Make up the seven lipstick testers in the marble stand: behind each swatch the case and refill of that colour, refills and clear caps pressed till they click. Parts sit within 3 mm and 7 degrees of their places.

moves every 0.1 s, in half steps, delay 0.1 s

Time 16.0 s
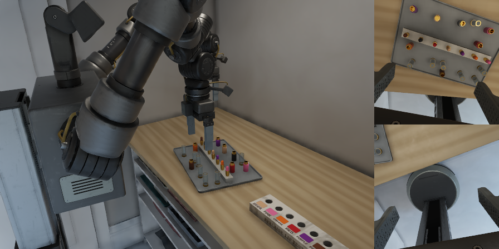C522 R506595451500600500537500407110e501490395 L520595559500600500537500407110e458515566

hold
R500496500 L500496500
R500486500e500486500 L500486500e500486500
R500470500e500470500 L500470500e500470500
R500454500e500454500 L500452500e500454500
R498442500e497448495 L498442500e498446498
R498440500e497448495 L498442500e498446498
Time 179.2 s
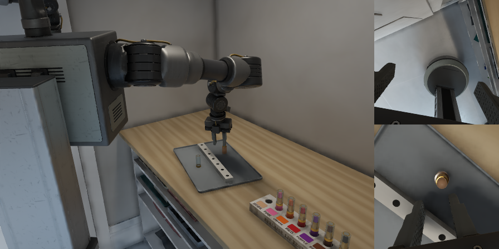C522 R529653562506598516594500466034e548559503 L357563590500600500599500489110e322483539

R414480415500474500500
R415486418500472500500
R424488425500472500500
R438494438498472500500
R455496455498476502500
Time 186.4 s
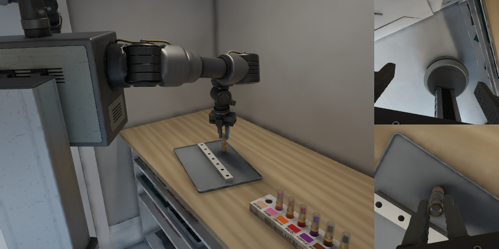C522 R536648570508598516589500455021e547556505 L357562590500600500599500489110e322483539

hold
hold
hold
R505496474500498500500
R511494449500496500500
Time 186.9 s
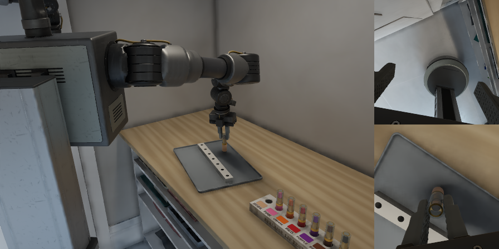C522 R537649570508598516589500455021e547556505 L357563590500600500599500489110e322483539

R521492416500494500500e549482430
R524490399500492500500
R527488383500492500500
R528490381500492500500
R528488381500492500500
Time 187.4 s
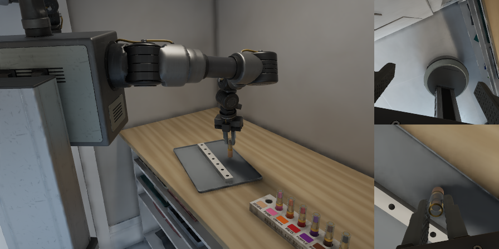C522 R541647549507598516591500460021e557553489 L358563590500600500599500489110e322483539

R527490383498492502500
R527490383498494502500
R527492383500494502500
R527490383500492500500
R527490383500492500500
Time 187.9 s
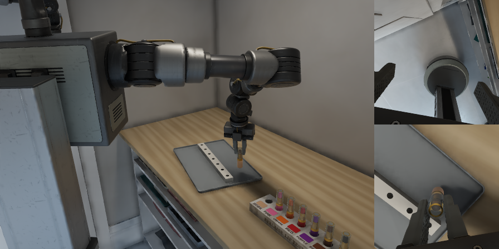C522 R548644521506598516594500465021e566548464 L357563590500600500599500489110e322483539

R527490383500492500500
R528492381500494500500
R527492383500494500500
R528494381500492500500e485454392
R527494383500492500500e478454396
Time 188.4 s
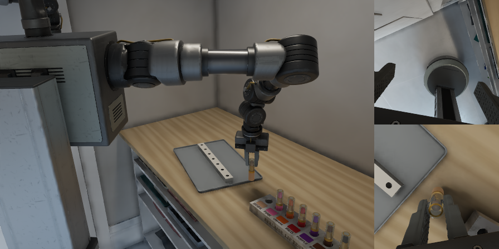C522 R554642494505598517596500470021e566538438 L357563590500600500599500489110e322483539

R525494385500492500500e473458402
R526494389500494500500e469460411
R525494397500494500500
R519498416500492500500
R513498437
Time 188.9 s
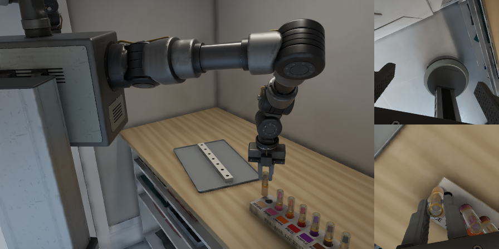C522 R560641468504598517597500476021e560528416 L357563590500600500599500489110e322483539

R508500469500496500500
hold
hold
R500500500
hold
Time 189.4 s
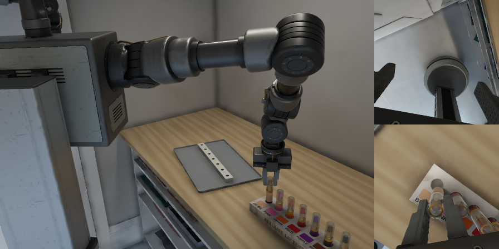C522 R562641462504598517598500479021e557525410 L357563590500600500599500489110e322483539

hold
hold
hold
R500498500
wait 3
R502506511
R506512521
R506514521
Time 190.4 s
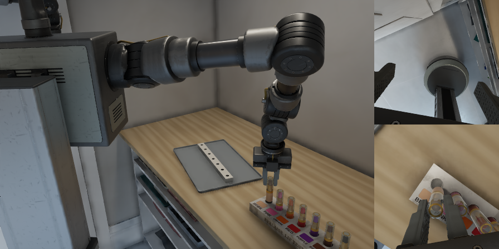C522 R562641462504598517598500479021e558525411 L357563590500600500599500489110e322483539

R502514513
R500514502
R498516498
R500520498
R500524500
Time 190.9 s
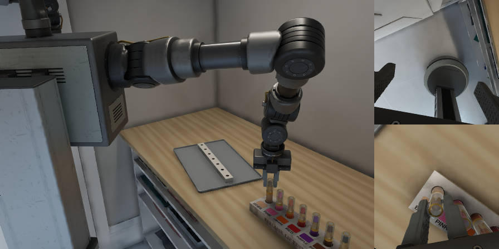C522 R562645465504598517598500479021e560527414 L357563590500600500599500489110e322483539

R500522500
R500516500
R500508500
hold
hold
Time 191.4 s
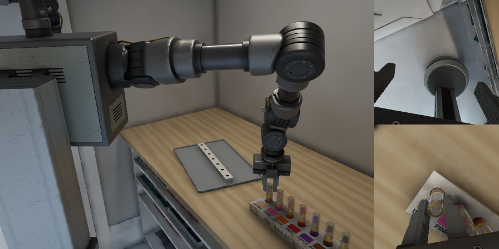C522 R562649465504598517598500479021e561529417 L357563590500600500599500489110e322483539

hold
hold
R500502500500498500512
hold
R500502500500500500500
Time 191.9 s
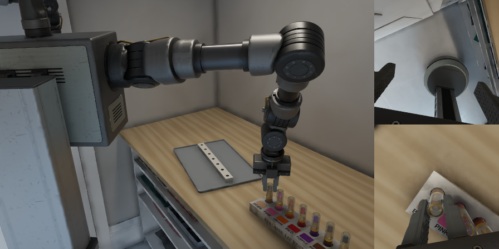C522 R562649465504598517598500479021e561529417 L357563590500600500599500489110e322483539

hold
hold
hold
R498486500
R498466500
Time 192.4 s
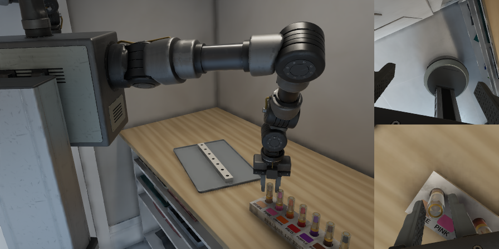C522 R563649465504598517598500479033e561529417 L357563590500600500599500489110e322483539

R501438496500500500538e481472460
R504414491e471460446
R514402478e462450438
R526406458e456444437
R537422442e455448443
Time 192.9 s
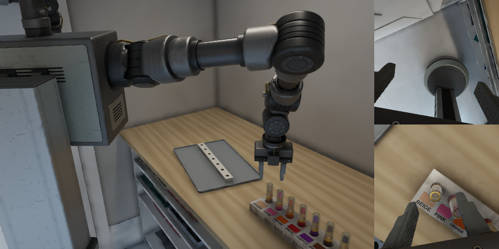C522 R563635464504598517598500479060e556522408 L358563590500600500599500489110e322483539

R545442431e457456447
R545464433
R539480444
R525492464
R511498484
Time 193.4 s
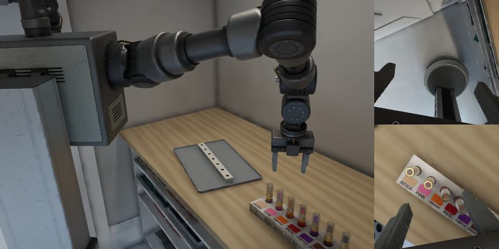C522 R573622450504598517598500479071e547513397 L357563590500600500599500489110e322483539

hold
hold
hold
hold
hold
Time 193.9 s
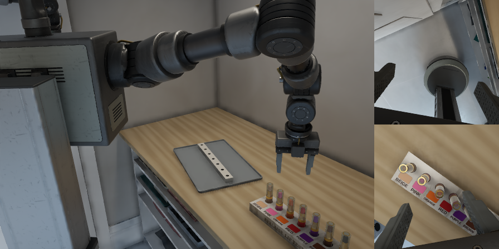C522 R574622448504598517598500479071e546512396 L357563590500600500599500489110e322483539

hold
hold
hold
hold
hold
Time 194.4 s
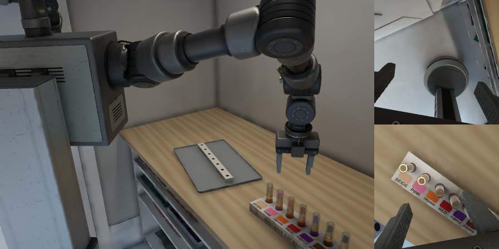C522 R574622448504598517598500479071e546512396 L357563590500600500599500489110e322483539

done
